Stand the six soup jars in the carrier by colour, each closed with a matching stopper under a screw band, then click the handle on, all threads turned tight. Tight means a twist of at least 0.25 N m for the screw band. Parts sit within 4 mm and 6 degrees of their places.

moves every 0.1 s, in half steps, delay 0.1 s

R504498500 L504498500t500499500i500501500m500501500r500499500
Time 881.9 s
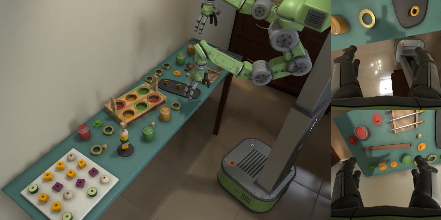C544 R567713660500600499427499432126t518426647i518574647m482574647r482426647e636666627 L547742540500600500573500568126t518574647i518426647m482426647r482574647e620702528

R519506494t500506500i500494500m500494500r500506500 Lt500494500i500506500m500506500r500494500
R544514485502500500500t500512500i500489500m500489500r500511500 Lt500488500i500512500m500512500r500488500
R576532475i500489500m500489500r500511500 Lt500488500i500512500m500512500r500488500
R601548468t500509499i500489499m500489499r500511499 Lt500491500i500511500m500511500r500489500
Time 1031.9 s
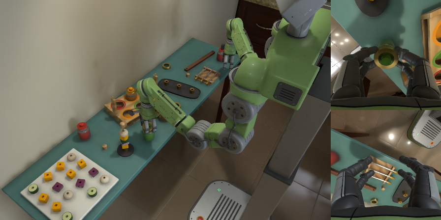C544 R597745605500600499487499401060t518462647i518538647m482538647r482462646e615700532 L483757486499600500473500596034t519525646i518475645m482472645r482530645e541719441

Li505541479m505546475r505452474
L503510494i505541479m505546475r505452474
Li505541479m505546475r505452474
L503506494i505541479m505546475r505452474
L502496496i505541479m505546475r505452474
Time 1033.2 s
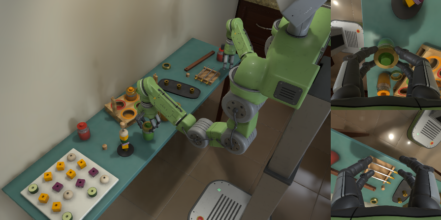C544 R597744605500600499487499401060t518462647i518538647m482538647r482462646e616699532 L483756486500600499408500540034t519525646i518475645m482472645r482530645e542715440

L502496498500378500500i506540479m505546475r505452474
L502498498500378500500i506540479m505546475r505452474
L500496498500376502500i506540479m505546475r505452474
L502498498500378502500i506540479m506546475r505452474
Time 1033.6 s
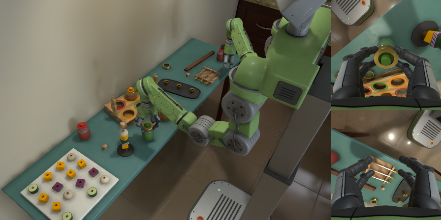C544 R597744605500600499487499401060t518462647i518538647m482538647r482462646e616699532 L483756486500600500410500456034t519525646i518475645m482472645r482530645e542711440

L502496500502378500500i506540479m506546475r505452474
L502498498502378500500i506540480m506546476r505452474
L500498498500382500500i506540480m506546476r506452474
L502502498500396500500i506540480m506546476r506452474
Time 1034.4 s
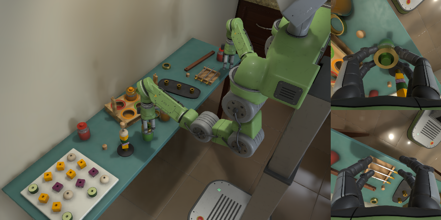C544 R597744605500600499487499401060t518462647i518538647m482538647r482462646e616699532 L483757486500600500522500402034t519525646i518475645m482471645r482530645e543704439

L507546491t499470486i500542478m500546477r500453477e505524495
L505548491e505518495
Le505518495
hold
hold
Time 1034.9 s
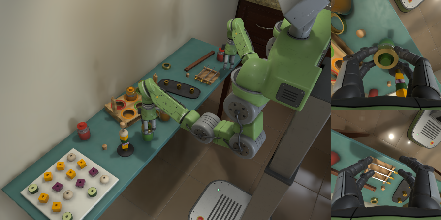C544 R598744604500600499487499401060t518462647i518538647m482538647r482462646e615700532 L483758486497600501522501403033t520524645i518475645m482471645r482529645e544705439

L507546491497532494500
L507546491497564494500
L505546493495590495500
L505546493496604496500
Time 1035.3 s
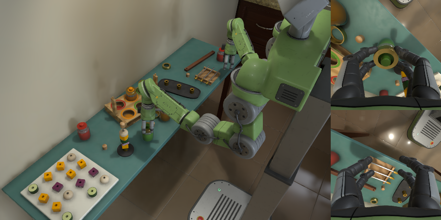C544 R598744604500600499487499401060t518462647i518538647m482538647r482462646e615700532 L483758486498600501495501400033t520524645i518475645m482471645r482529645e544706438

L505546493496612496500
R494500501 L505546493496612496500
L505546495495612495500
L505546495495614495500
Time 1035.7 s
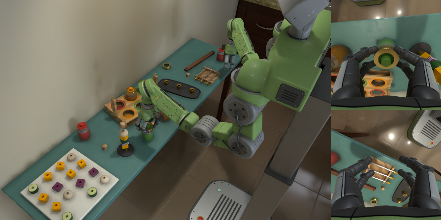C544 R598744604500600499487499401060t518462647i518538647m482538647r482462646e615700532 L483758485497600501428499431033t520524645i518475644m482472644r482530645e543709439

L505544495496614496500
L508544497496614496500
L508544497496614496500
L508544497496614496500
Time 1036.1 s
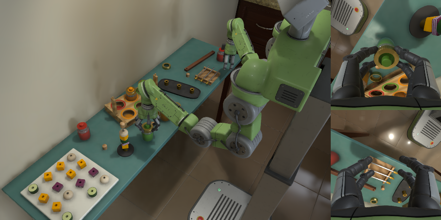C544 R598744604500600499487499401060t518462647i518538647m482538647r482462646e615700532 L483758485498600501400498502033t521525645i518476644m482472644r482530645e543712439

L508544499495614495500
L510544499495614495500
L510544499496614496500
L512544497496610496500
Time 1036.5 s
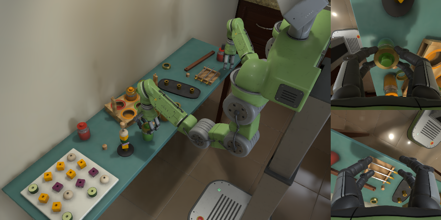C544 R597744604500600499487499401060t518462647i518538647m482538647r482462646e615700532 L482758485498600501430498572033t521525645i518476644m482472644r482530645e542714440

L512544497496600496500
L511544495496586496500
L496500498500498500500
L496500496
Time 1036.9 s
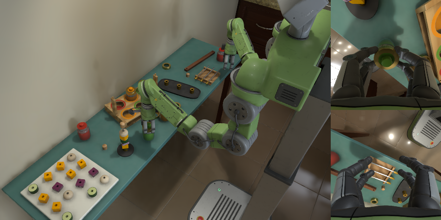C544 R598744605500600499487499401060t518462647i518538647m482538647r482462646e615700532 L483758486498600501483498599033t521525645i518476644m482472644r482531645e542717440

hold
hold
Lt498470486i500542477r500452476
hold
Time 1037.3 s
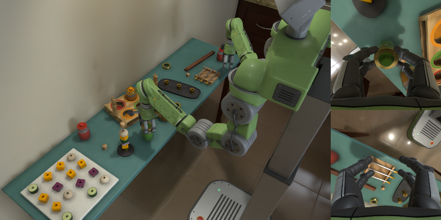C544 R597744604500600499487499401060t518462647i518538647m482538647r482462646e615700532 L482758486498600501466498594033t520525645i518476645m482472645r482530645e542716440

hold
L500488500498500498500
L498470504498496496500
L495448523498482498500
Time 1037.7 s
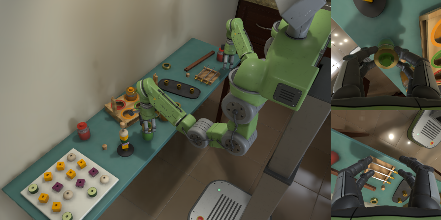C544 R597744605500600499487499401060t518462647i518538647m482538647r482462646e615700532 L482757486499600500465499594033t520524645i518476645m482472645r482530645e541715440

L493436545500466500500
L488436572500448500500
L485448590500432500500
L480466605500422500500
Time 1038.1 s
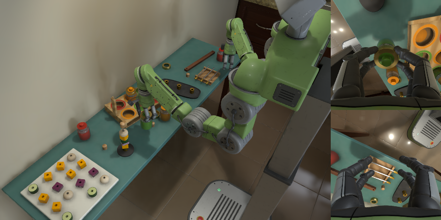C544 R597744604500600499487499401060t518462647i518538647m482538647r482462646e615700532 L480745497500600499440500580033t520524645i518476645m482472645r482530645e536706447

L479480609502418502500
L479488609502416502500
L480494607502418502500
L483500593502426502500
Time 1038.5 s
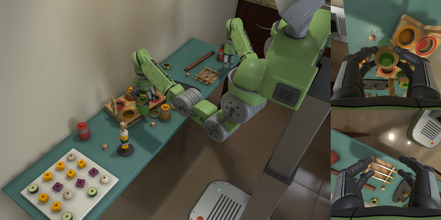C544 R597745605500600499487499401060t518462647i518538647m482538647r482462646e616700532 L475742520500600499406501534033t520524645i518476645m482472645r482530645e528693462

L487502574502440502500
L490504550502460502500m500546476
L493502527502478502500
L497502508502490502500
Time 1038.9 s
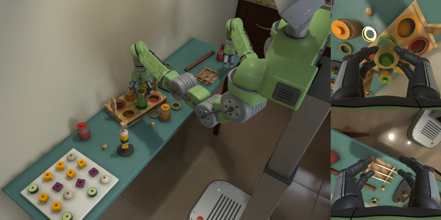C544 R597745605500600499487499401060t518462647i518538647m482538647r482462646e616700532 L472743535500600499400500498033t520524645i518476645m482472645r482530645e522683475

L500500500502496502500
hold
hold
hold
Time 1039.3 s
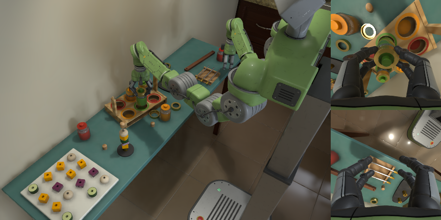C544 R597744605500600499487499401060t518462647i518538647m482538647r482462646e616700532 L472743536500600500400500495033t520524645i518476645m482472645r482530645e521682476

L500510496
L499524494502500500500
L501532494
L501534494
L502534496
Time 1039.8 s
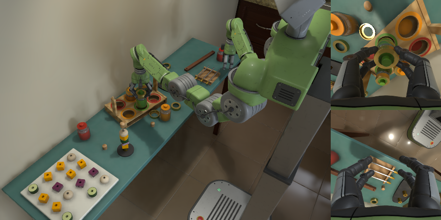C544 R597745605500600499487499401060t518462647i518538647m482538647r482462646e616700532 L472748535500600500400500495033t520524645i518476645m482472645r482530645e521685475

L502534496
L502524498
L502516496
hold
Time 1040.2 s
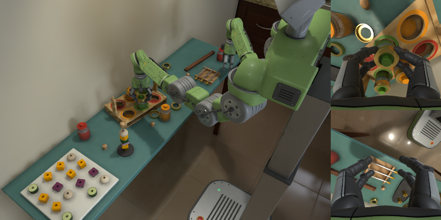C544 R597745605500600499487499401060t518462647i518538647m482538647r482462646e616700532 L472755535500600500400500495033t520524645i518476645m482472645r482530645e521688475

hold
hold
hold
L500500498t499484495i500523492m500526492r500473492
Lt500501500i500501500m500501500r500499500
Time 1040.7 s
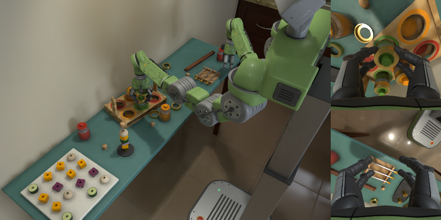C544 R597745605500600499487499401060t518462647i518538647m482538647r482462646e616700532 L472756535500600500400500495033t520524645i518476645m482472645r482530645e521688475

Li500499500m500499500r500501500
L502502496t500501500m500499500r500501500
Lt500501500i500499500m500499500r500501500
Lt500502500i500499500m500499500r500502500
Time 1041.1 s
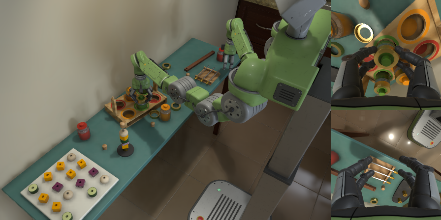C544 R597745605500600499487499401060t518462647i518538647m482538647r482462646e616700532 L472756535500600500400500495038t521526645i518473645m482469646r482533646e521688475

Lt499510501i500490501m500493501r500508501
Lt498513501i500488501m500491501r500509501
Lt498509501i500488501m500493500r500505500
Li500496501m500498500r500499500
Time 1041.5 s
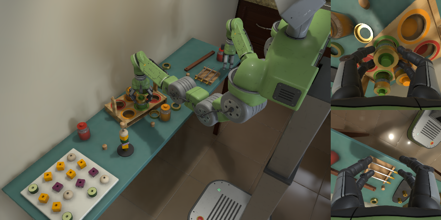C544 R597745605500600499487499401060t518462647i518538647m482538647r482462646e616700532 L472756535500600500400500495053t520535646i518466646m482464646r482539647e521688475

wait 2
Lr500499500
hold
L502482496
L502454498500498500500
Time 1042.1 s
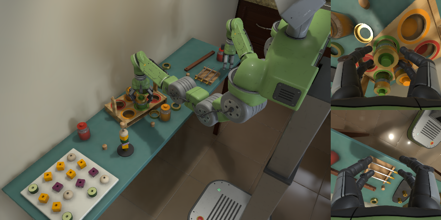C544 R597745605500600499487499401060t518462647i518538647m482538647r482462646e616700532 L472756535500600500400500495061t519539646i518462647m482462646r482538646e521688475

L515428506500486500500
L537414520500464500500e516466516
L566438532500436500500
L592488541500408498500
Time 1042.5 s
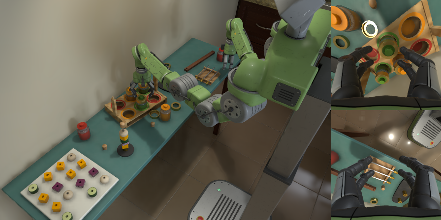C544 R597745605500600499487499401060t518462647i518538647m482538647r482462646e616700532 L475744537499600501401500483061t519539646i518462647m482462646r482538646e523684476

L611538539500394498500
L614560529500390498500e559534503
L614570513500392498500e559550491
Re498502502 L613572499502394498500e560548481
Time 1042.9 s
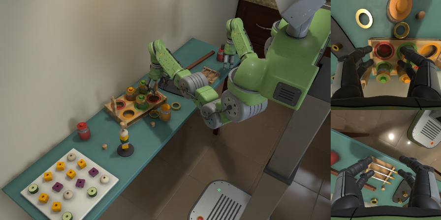C544 R597745605500600499487499401060t518462647i518538647m482538647r482462646e616700532 L495747546499600500435500424061t519539646i518462647m482462646r482538646e534685478

L601566488502406500500
L581554484500426500500
L555538485500450498500
L531524490502472498500
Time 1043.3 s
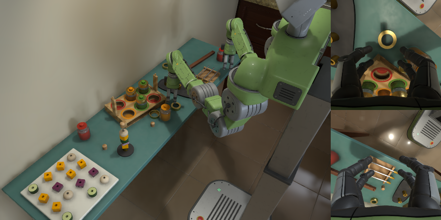C544 R597745604500600499487499401060t518462647i518538647m482538647r482462646e616700532 L516761545499600500495500400061t519539646i518462647m482462646r482538646e545694473

L515514494502486500500
L505506495500494500500
hold
hold
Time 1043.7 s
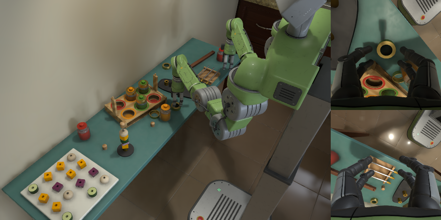C544 R597745605500600499487499401060t518462647i518538647m482538647r482462646e615700532 L520765544499600500509500400061t519539646i518462647m482462646r482538646e548696471

L500498498
hold
L500512496
L499534494
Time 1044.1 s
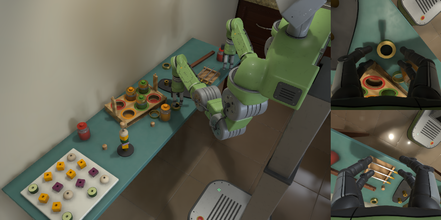C544 R597745605500600499487499401060t518462647i518538647m482538647r482462646e616700532 L520765544500600500509500400061t519539646i518462647m482462646r482538646e548695472

L499544494
L500538496
L502528498
L502520498
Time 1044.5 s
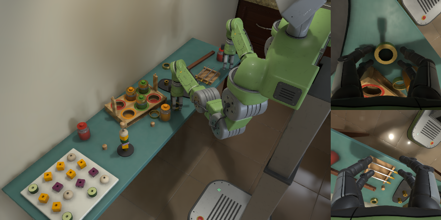C544 R597745605500600499487499401060t518462647i518538647m482538647r482462646e615700532 L520773543500600500509500400061t519539646i518462647m482462646r482538646e547698472

L502510498
hold
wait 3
L498498496
hold
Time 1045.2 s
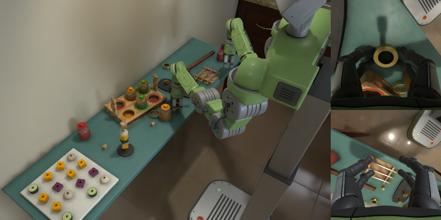C544 R597745605500600499487499401060t518462647i518538647m482538647r482462646e616700532 L520775544500600500509500400061t519539646i518462647m482462646r482538646e547699472

hold
hold
Lt500495500i500506500m500506500r500494500
Lt500489500i500511500m500511500r500489500
Lt500488500i500512500m500512500r500488500
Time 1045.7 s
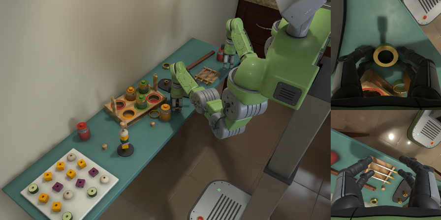C544 R597745605500600499487499401060t518462647i518538647m482538647r482462646e616700532 L520775543500600500509500400059t519538646i518463647m482462646r482537646e547699472

Lt500496500i500503499m500503500r500497500
Lt500491498i500516496m500514497r500486497
Lt500477492i500535486m500533487r500468487
Lt500465485i500549474m500548475r500453475
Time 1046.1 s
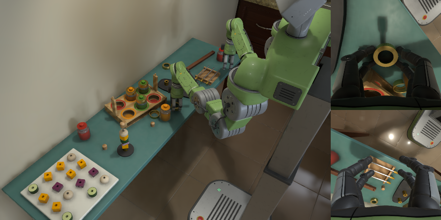C544 R597745605500600499487499401060t518462647i518538647m482538647r482462646e616700532 L520775543500600500509500400045t519530647i518469647m482470646r482529647e547699472

Lt499465484i500548474r500453474
Lm500543477r500455475
Lr500455476
Lt499467485
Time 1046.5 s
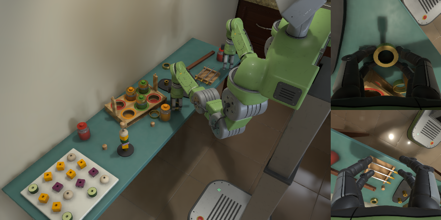C544 R597745605500600499487499401060t518462647i518538647m482538647r482462646e616700532 L520775543500600500509500400042t519529646i518471646m482474645r482526645e547699472

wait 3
L502484496500496498500
L501460492500490498500
L502432482500470500500
L504412465500440500500
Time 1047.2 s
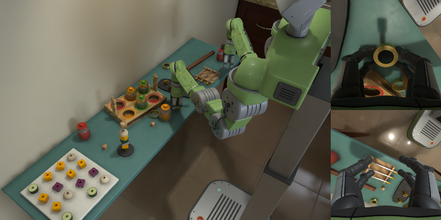C544 R597745605500600499487499401060t518462647i518538647m482538647r482462646e616700532 L520772543500600500512500401042t519528646i518471646m482474645r482526645e547698471

L501408456500416500500
L498420452500404500500e506480465
L493436455498400498500
L489446457498398498500e499486474
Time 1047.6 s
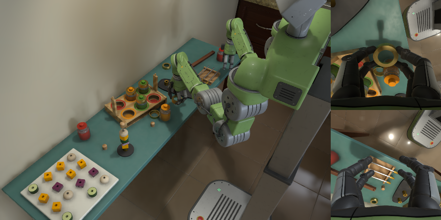C544 R597745604500600499487499401060t518462647i518538647m482538647r482462646e615700532 L520755536500600501560501420042t520528646i518471646m482474645r482526645e549692463

L483454462498398498500e497490478
L479462462498400498500e496498482
L476466467498400500500e492496487
L472470469498400500500e491498489
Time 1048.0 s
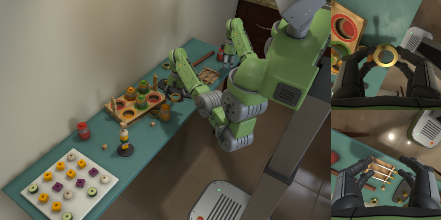C544 R597745605500600499487499401060t518462647i518538647m482538647r482462646e615700532 L517745528500600501598500478042t520528646i518471646m482474645r482526645e549691458

L466478472500400500500e487500493
L463488474500400500500e485498496
L463500478500408500500e486496498
L466510486500422500500
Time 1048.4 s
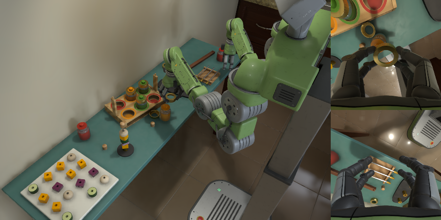C544 R597745605500600499487499401060t518462647i518538647m482538647r482462646e615701532 L510741523500600500588500547042t520528646i518471646m482474645r482526645e547691456

L475520489500446500500
L487520493500472500500
L496516496500490500500i501548475m501543478r501456477
L500508498
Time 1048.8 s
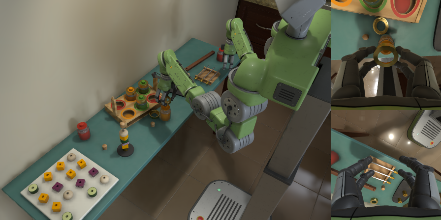C544 R597745605500600499487499401060t518462647i518538647m482538647r482462646e615700532 L505744521500600500562500578042t520528646i518471646m482474645r482526645e545690455

hold
hold
L504516498500500502500
L504532498
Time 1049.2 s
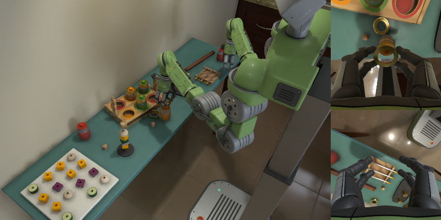C544 R597745605500600499487499401060t518462647i518538647m482538647r482462646e615700532 L505745521500600500561500579042t520528646i518471646m482474645r482526645e545691455

L504544498
L502544498
L502534498
L500522496
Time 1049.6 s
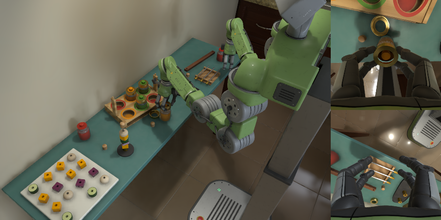C544 R597745605500600499487499401060t518462647i518538647m482538647r482462646e615700532 L505754521500600500561500579042t520528646i518471646m482474645r482526645e546694455

L500516496
L501516494
Li501548475m501543478r501456477
L502512496i501548475m501543477r501456477
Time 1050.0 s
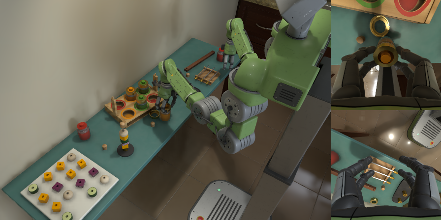C544 R597744604500600499487499401060t518462647i518538647m482538647r482462646e615700532 L505756521499600501561500579042t520528645i518471646m482474645r482526645e546696455

Li501548475m501543477r501456477
Li501548475m501543477r501456477
L502512496500504498500i501548475m501543477r501457477
L502512496498532500500i501548475m501543477r501457477
L502512496498566500500i501548475m501543478r501457477
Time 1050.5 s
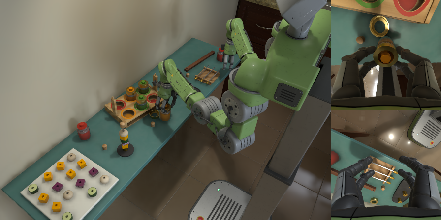C544 R597745604500600499487499401060t518462647i518538647m482538647r482462646e615700532 L505756521499600501563500577042t520528645i518471646m482474645r482526645e546696455

Re500498500 L502512496498598500500i501548475m501543478r501457478e498524502
L502512496498614498500i501548475m501543478r501457478
L502512496498622498500i501548475m502543478r502457478
L502512496498624498500i502548475m502543478r502457478
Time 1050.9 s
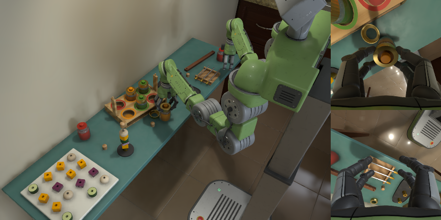C544 R597745604500600499487499401060t518462647i518538647m482538647r482462646e615700532 L505757521499600501598501519042t520528645i518471646m482474645r482526645e546699455

L504512498498624500500i502548475m502543478r502457478
L504512498498624500500i502548475m502543478r502457478
L506512497498624500500i502548475m502543477r502457478
L505512495498624500500i502548475m502543477r502457478
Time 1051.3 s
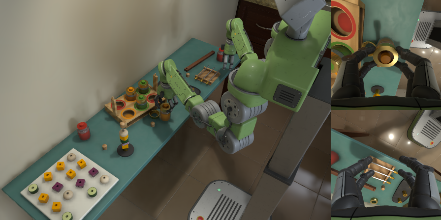C544 R597745604500600499487499401060t518462647i518538647m482538647r482462646e615700532 L505757521499600501578501438042t520528645i518471646m482474645r482526645e545702455

L505512495498626500500i502548475m502543477r502457478
L505512495498626498500t498467485i502548475m502543478r502457478
L505512493498624498500i502548475m502543478r502457478
L503512494498624500500i502548475m502543478r502457478
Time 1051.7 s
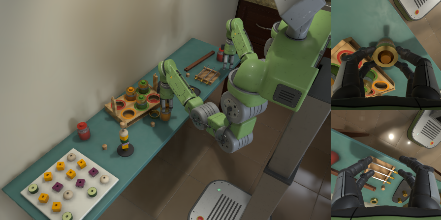C544 R597745605500600499487499401060t518462647i518538647m482538647r482462646e615700532 L505757521499600501503501400042t519528645i518471646m482473645r482526645e545705456

L503512494498624500500i502548475m502544477r502457478
L503512492496626500500i502548475m502544477r502457478
L503512492496626500500i502548475m502544477r502457478
L503512492498624500500i502548475m502543478r502457478
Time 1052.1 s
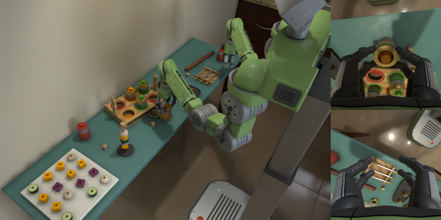C544 R597745605500600499487499401060t518462647i518538647m482538647r482462646e616700532 L505757522499600501426500433042t519528645i518471646m482473645r482526645e545708456

L503512492498624500500i502548475m502543478r502457478
L501512490498624500500i502548475m502543478r502457478
L501512490496624500500i502548475m502543478r502457478
L501512492496624502500i502548475m502543478r502457478
